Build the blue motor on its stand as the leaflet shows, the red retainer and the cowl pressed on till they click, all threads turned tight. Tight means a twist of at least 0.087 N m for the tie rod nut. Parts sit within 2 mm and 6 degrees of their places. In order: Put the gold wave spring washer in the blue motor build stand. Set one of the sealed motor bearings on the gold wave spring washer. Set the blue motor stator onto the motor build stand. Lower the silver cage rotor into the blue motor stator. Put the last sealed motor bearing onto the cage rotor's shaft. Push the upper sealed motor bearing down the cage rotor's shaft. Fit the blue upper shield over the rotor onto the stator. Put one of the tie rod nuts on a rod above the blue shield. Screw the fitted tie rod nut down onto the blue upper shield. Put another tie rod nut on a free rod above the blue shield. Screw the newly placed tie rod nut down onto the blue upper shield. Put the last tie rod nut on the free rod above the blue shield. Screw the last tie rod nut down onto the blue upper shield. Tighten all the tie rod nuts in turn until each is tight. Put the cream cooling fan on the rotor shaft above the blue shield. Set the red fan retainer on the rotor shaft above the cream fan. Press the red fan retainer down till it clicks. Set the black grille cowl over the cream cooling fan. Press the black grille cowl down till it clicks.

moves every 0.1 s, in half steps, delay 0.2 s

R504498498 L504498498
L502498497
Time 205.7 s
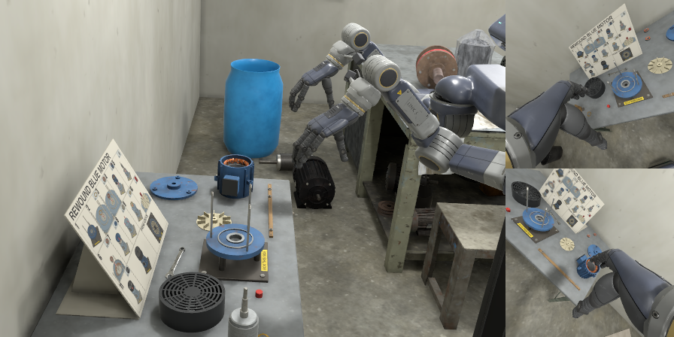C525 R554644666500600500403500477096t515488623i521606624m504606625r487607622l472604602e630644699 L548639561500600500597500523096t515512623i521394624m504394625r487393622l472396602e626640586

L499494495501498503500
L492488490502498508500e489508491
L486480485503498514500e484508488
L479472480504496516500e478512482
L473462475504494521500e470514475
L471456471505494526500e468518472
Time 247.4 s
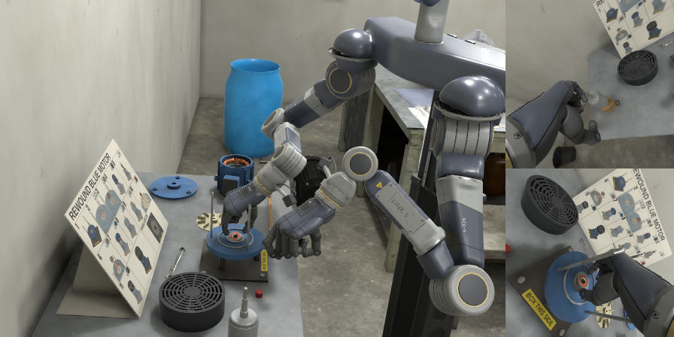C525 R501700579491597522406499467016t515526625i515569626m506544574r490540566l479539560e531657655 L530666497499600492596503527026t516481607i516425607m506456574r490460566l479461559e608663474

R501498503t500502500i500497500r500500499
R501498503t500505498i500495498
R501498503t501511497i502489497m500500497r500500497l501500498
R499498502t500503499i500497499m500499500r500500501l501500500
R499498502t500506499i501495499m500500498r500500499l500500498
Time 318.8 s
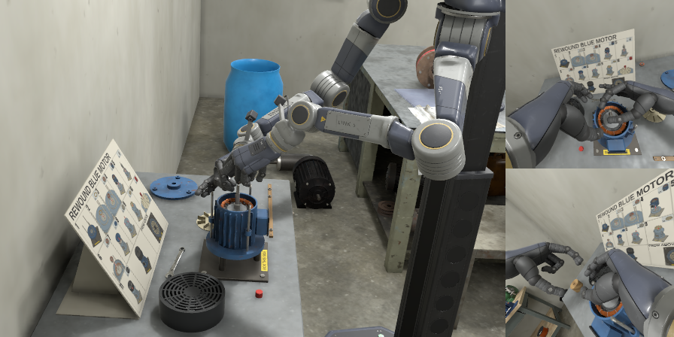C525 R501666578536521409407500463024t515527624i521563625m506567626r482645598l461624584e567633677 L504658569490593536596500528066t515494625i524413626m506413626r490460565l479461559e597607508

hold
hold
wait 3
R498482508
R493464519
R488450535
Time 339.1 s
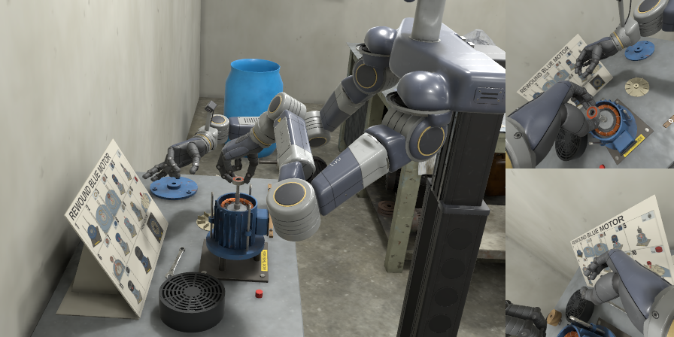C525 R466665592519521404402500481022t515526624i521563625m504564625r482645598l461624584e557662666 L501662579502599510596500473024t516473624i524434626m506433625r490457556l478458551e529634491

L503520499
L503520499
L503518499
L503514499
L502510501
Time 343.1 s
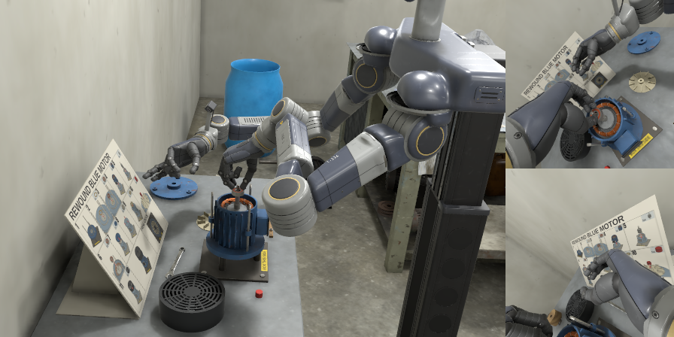C525 R466665592519521404402500481022t515526624i521563625m504564625r482645598l461624584e557662666 L501667579497600501596503473012t515467625i524440626m506440625r490460566l479461559e527634495

L503506499
L503510499
L501512498
L503516499
L503516499500500500500t501498499
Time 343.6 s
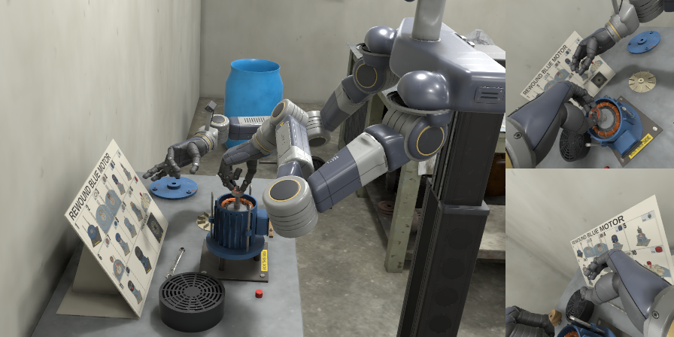C525 R466665592519521404402500481022t515526624i521563625m504564625r482645598l461624584e557662666 L501668579497600501596503473013t515468625i524440625m506440625r490460566l478461559e527634494

L503518499i499500500
L503524499
L503526499
L504528498t502495499i500501500m500501500
L504532498t502489497i499504499m500504499r500500498l501500498e505506496
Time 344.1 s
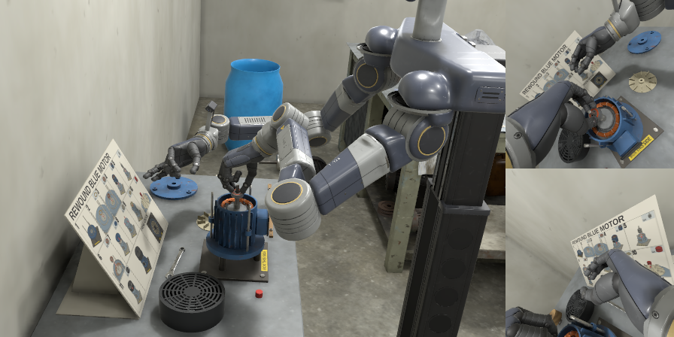C525 R466665591519521404402500481022t515526624i521563625m504564625r482645598l461624584e557662666 L501669579496600502596504473013t514468624i524440625m506440625r490460566l478461559e528636494

L503534499t503482494i499508497m500507497r500500497
L503532499t503480493i499509497m500507497l501500497
L504532498r500500497
L504532498r500500497l501500498
L504532498t504481494i498507498m499506498r500500497l500500498
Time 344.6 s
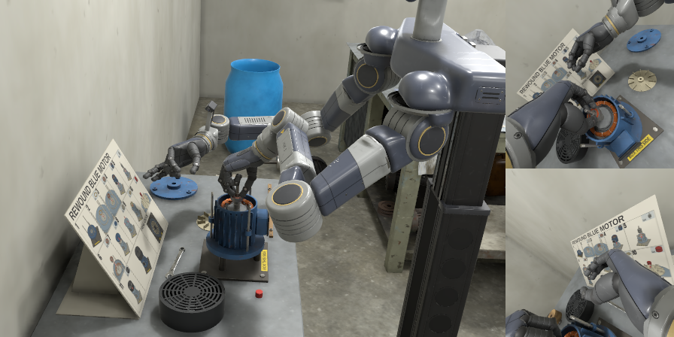C525 R466665591519521404402500481022t515526624i521563625m504564625r482645598l461624584e557662666 L501673580496600502596504473011t513468624i524441625m506443623r490460563l479461557e529636494

L502530497t504483494i498506498m499505498r500500497l500500498
Lt504484495r500500497l500500498
Lt504486496i499505498m500504499l500499498
Lr500499498l500499498
hold
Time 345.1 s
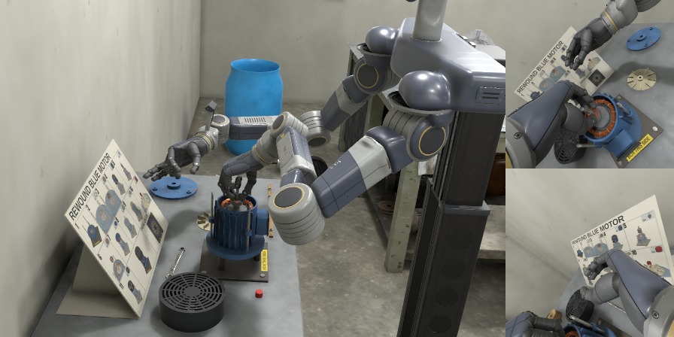C525 R466665592519521404402500481022t515526624i521563625m504564625r482645598l461624584e557662666 L501675580496600502596504473011t512467624i524441625m506442623r490460559l479461554e530638493

L504508498t504488497i499504499m500502500
L504490498t503495499i499499500m500497501r500500502l500500502
L501464498t502504500i500494500m500492501r499499505l500501506
L501438498t501508501i500493501m500490502r500501505l500501505e481468505
L504444500t500510501m500493501r500500503
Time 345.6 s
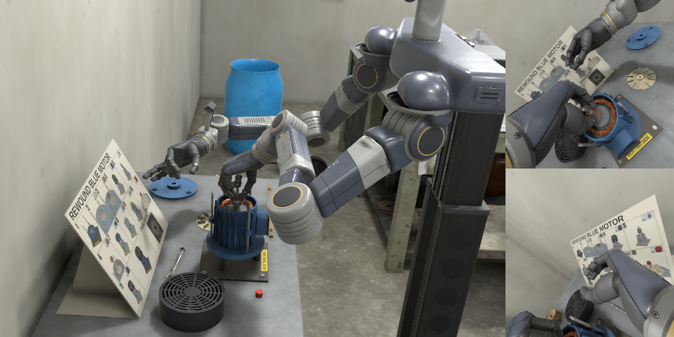C525 R466665592519521404402501481022t515526624i521563625m504564625r482645598l461624584e557662666 L501673579497600501596503473009t515465623i523440624m506441624r491460559l479460553e529638494

L506472501t500505501r500500502l500500502
Li500499500r500500502
hold
Lr500500502l501500501
hold
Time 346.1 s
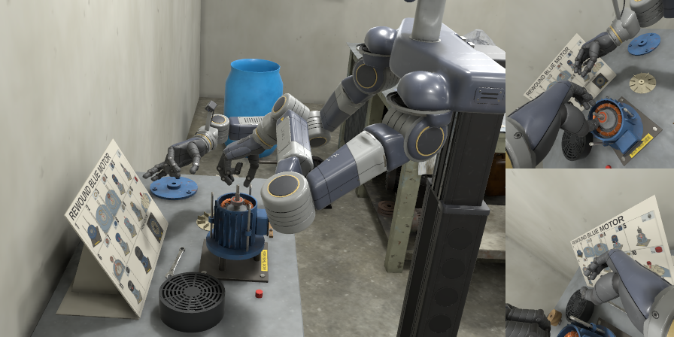C525 R466665592519521404402500481022t515526624i521563625m504564625r482645598l461624584e557662667 L501664579497600501596503473026t515474625i524433626m506433625r490460564l478461558e526633495

L503502499t500494500i500505500m500504500
L504518500496500502500t500493500m500505500
L504534500492500505500i500506500
L504540500493500503500t500496500i500505500m500505500
L504536500496500502500t501494498i500503499m500502499
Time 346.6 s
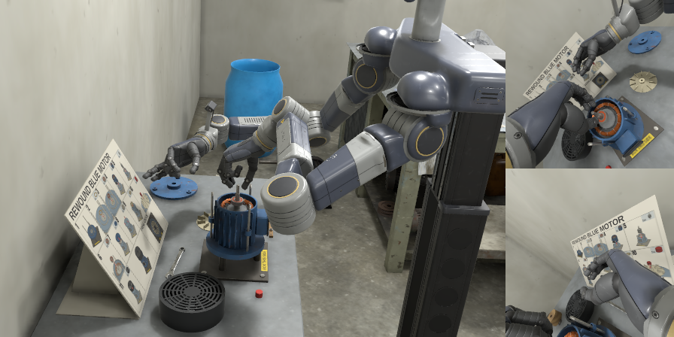C525 R466665592519521404402500481022t515526624i521563625m504564625r482645598l461624584e557662667 L501666579496600500596503473019t515470625i524436626m506436625r490460566l479461559e526633495

L503522499t500498500i500502500m500502500
Lm500501500
Lt500502500
Lt500501500
hold
L503504499
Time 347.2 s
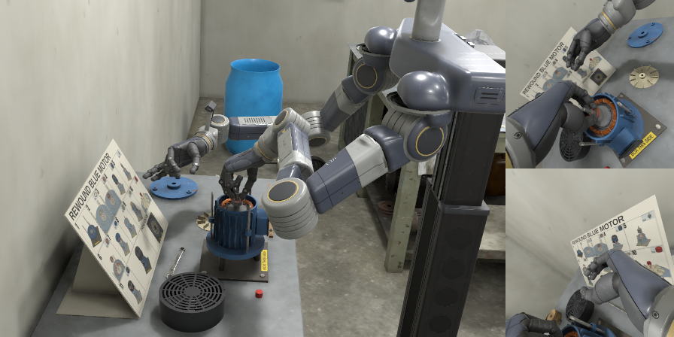C525 R466665592519521404402500481022t515526624i521563625m504564625r482645598l461624584e557662667 L501674579494600496596504473010t515466624i524441626m506440625r490460566l479461559e527636496

L503508499e499496497
L503512499
L504516498
L504518498t500499500i500499500
L502522497
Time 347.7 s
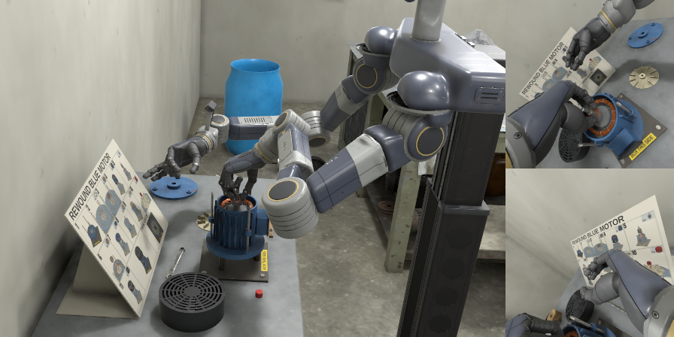C525 R466665592519521404402500481022t515526624i521563625m504564625r482645598l461624584e557662666 L501674580494600497596505473011t515467625i524441625m506440625r490460566l479461559e527636496

L502522497
hold
Lt501499500m500500501
hold
hold
L502520497501500494500
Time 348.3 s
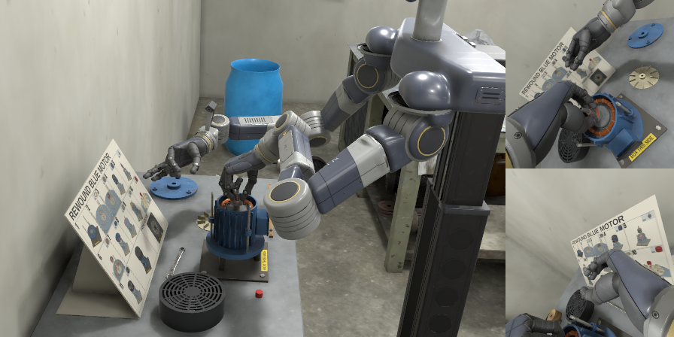C525 R466665592519521404402500481022t515526624i521563625m504564625r482645598l461624584e557662666 L501675580493600497596506473010t514467625i524441625m506441625r490460566l479461559e528636495

L501522494505500491500t501498499
L503520495504500493500
Lt502498500i501498501
L504520498t502497500m501499502
hold
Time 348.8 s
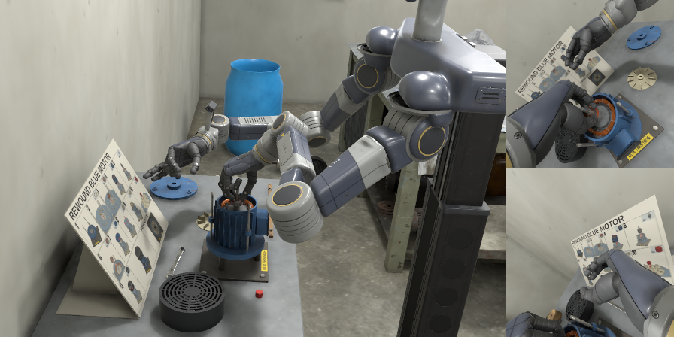C525 R466665592519521404402500481022t515526624i521563625m504564625r482645598l461624584e557662666 L501675579496600500596504473011t514467624i523441625m506441625r490460566l479461559e529637494

L504518498t502502500i500493501m500493502
L504502498t501507499i500488500m500488501
L504480498t501508500i500487501m500487501
L501452498t500508500i500491500m500489500e486476503
L504436500t499503500i500500499m500499499e481466505
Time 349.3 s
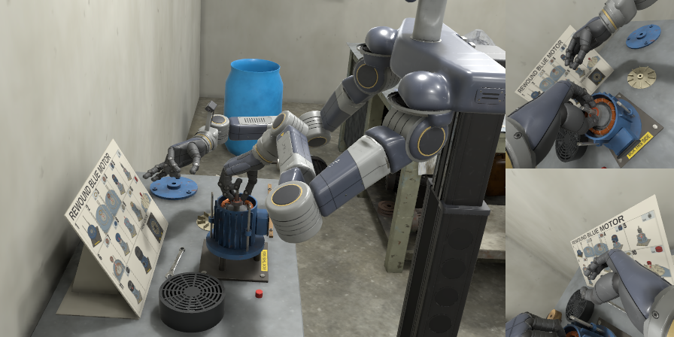C525 R466665591519521404402501481022t515526624i521563625m504564625r482645598l461624584e557662666 L501674579497600500596503473021t516470624i524434626m507434626r490460566l479461559e529637494

L506456501i500504499m500503499
Li500504500m500504500
L501498498t500499500m500503500
hold
L501500498
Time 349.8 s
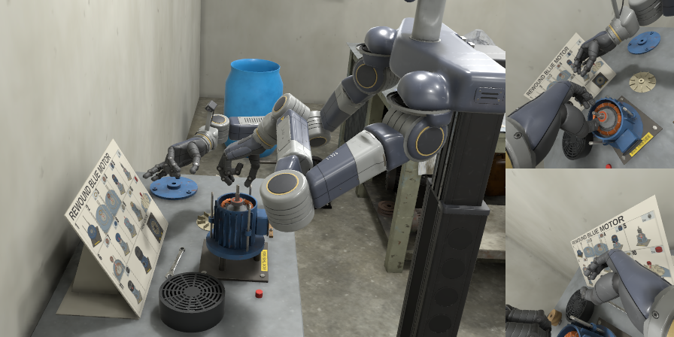C525 R466665592519521404402500481022t515526624i521563625m504564625r482645598l461624584e557662667 L502665579497600500596503473027t515474624i524432625m507431625r490460566l479461559e526632495

hold
Rt500490500i503513500m502512500r502451523l508460520
Rt500482500i503522500m502516500r506407506l516424506
Rt500475500i502523501m502522501r507403464l516420471
Rt500473500i500528500m501524501
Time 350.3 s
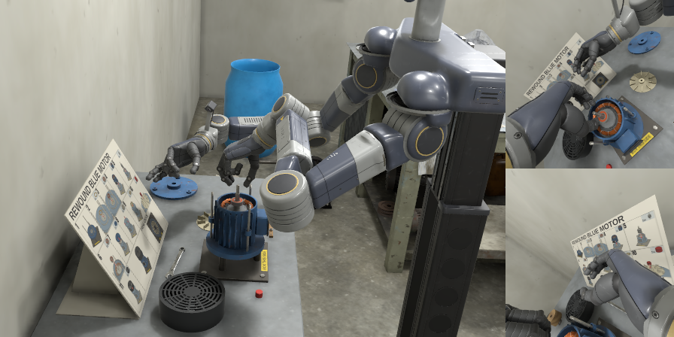C525 R466665592519521404402500481032t515522624i522570626m505569625r483620615l466605600e557662666 L501665579497600500596503473026t515473624i524433625m507432625r490460566l479461559e526632495

Rt500478499i500522499m500525500r502484464l502488470
Rm500520499l501499494
Rt500494498i500506498r500499497l500500496
Rr500500498l500500498
Rr500500498l500500498
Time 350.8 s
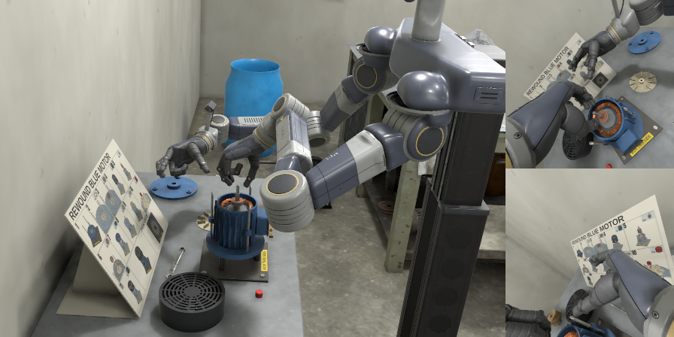C525 R466665592519521404402500481096t515490624i524604625m506604626r490540569l479539563e557662666 L501665579497600500596503473026t515473624i524433625m507432625r490460566l479461559e526632495

Rt500499500l500500499
Rr500501499
hold
Rr500501499
R500502512504500500500t500512501i500492500m500492500 L496488495500502500500
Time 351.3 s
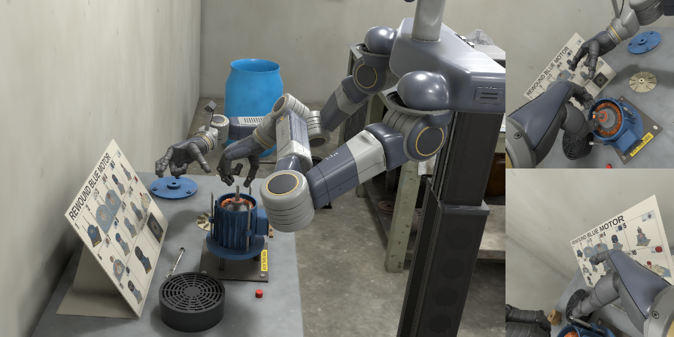C525 R466665592519521404402500481096t515487623i524604625m507606625r490540567l478539560e557662666 L501665579497600500596503473026t515473624i524433625m507432625r490460566l479461559e526632495

R495510532514502504500i500489500m500488500 L487468487
R489518557525502505500t500512501i500489500m500488500 L481454470500506500500
R484526577534502506500i500496500m500489500 L482452448500510500500
R482530589538504506500t500506500i500495500m500495500e491464539 L490454438500510500500e530482439
R481532594538504506500m500495500e491462539 L501460447500506500500e524482452
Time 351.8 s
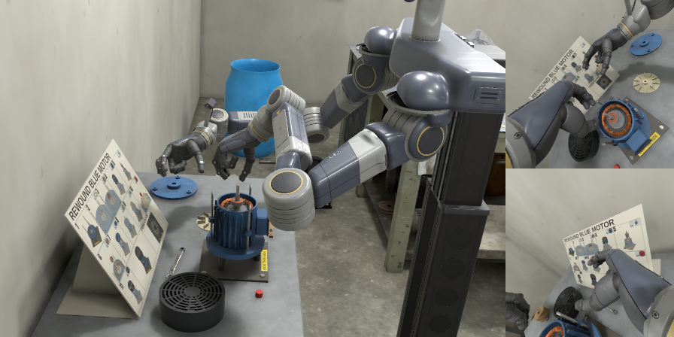C525 R464669601517534408402500482078t515500624i523593625m506595625r490540566l478539560e557660669 L498658574497600500595502469026t515473624i524433625m507433625r490460566l479461559e526629492

R483530595538504506500t501512500i500493500m500495500r500500499l501500499e492464533 L508470467500504500500e515488472
R483532595536504505500t500501500i500499500m500498500r500499500l501500500e494468526 L504486489
R484532597536506505500r500499500e493470524 L501496498500500500500
R485534596535506504500r500500501e495472520
R483532595535506504500e494474518
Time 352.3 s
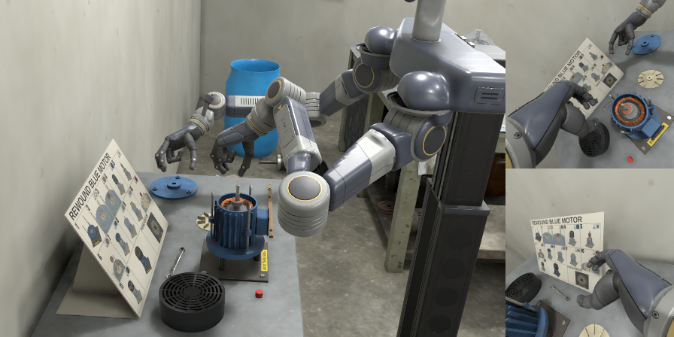C525 R458679628511565425401500486063t515509624i523587625m506587625r490540566l479539559e556651679 L498650565497600500594502465026t515473624i524433625m507433625r490460566l479461559e532626482

R485534591535506504500r500501500e492476514
R487536592536508503500e493478512
R487538592537508504500e492478509
R487542588542508504500
R486546585547510503500
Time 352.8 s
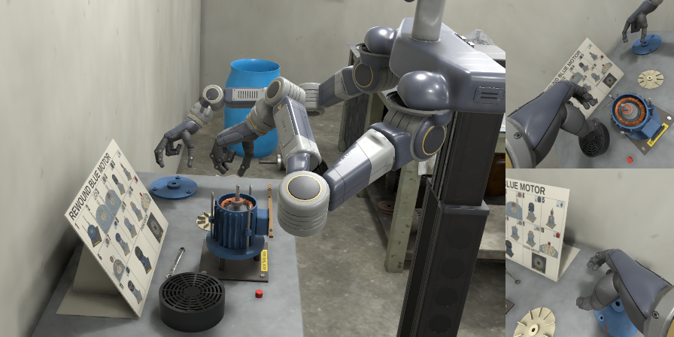C525 R453690655504586450400501493068t515505624i523588625m506588625r490540566l479539560e555644684 L498650565497600500594502465026t515473624i524433625m507433625r490460566l479461559e532626482

R488546570550510502500
R490542548551508500500
R496536523542504500500
R499530506525502501500e488492497
R501522498513502501500e490498497
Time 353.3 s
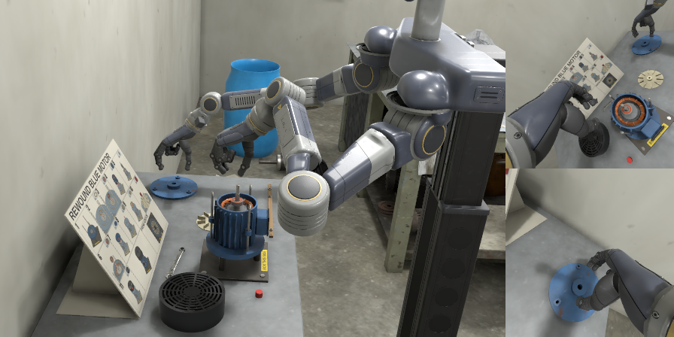C525 R449703676500600492400500501068t515505624i523588625m506588625r490540566l479539560e552640685 L498650565497600500594502465026t515473624i524433625m507433625r490460566l479461559e532626482

R503514499e494504494
R504508498
hold
hold
R502498497
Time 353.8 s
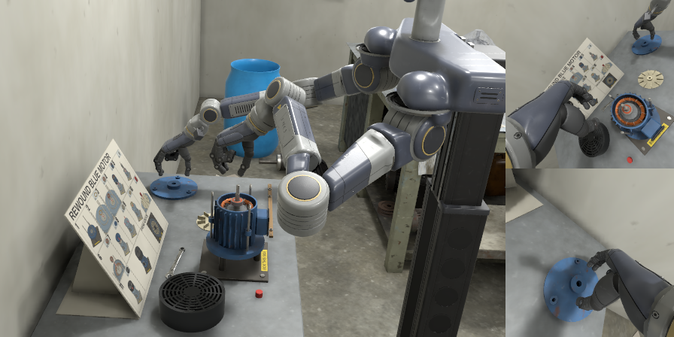C525 R449708677500600500400500502068t515505624i523588625m506588625r490540566l479539560e551640685 L498650565497600500594502465026t515473624i524433625m507433625r490460566l479461559e532626482

hold
hold
hold
R502498497
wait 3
R503520499t500505500i500495500m500495500
R503540499
R502542497t500505500i500495500m500495500
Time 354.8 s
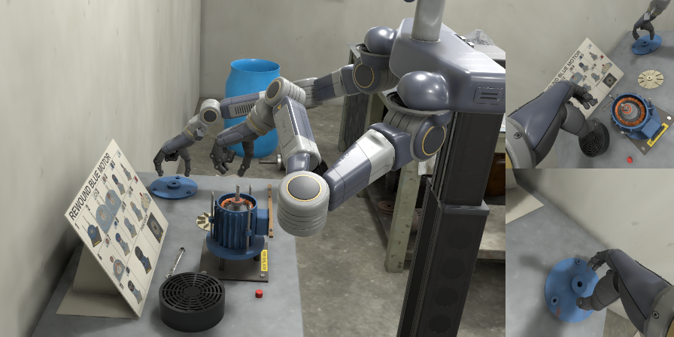C525 R449708676500600500400500502068t515505624i523588625m506588625r490540566l479539560e551640684 L498650565497600500594502465026t515473624i524433625m507433625r490460566l479461559e532626482

R501534498t500505500i500495500m500495500
R501520498t500504500i500495500m500495500
Rt500504500i500495500m500495500
Rt500504500i500495500m500495500
Rt500504500i500495500m500495500
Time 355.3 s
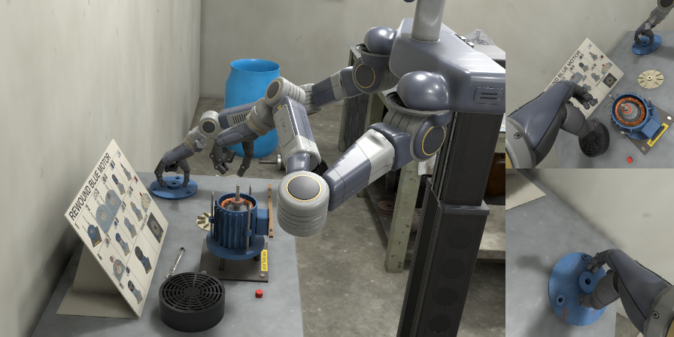C525 R449718676500600500400500502053t515512624i523580625m506580625r490540566l479539560e550644680 L497650565497600500594502465026t515473624i524433625m507433625r490460566l479461559e532626482

Rt500504500i500495500m500495500
Rt500504500i500495500m500495500
Rt500504500i500495500m500495500
Rt500499500i500495500m500499500
Rt500506499i500497499m500497499
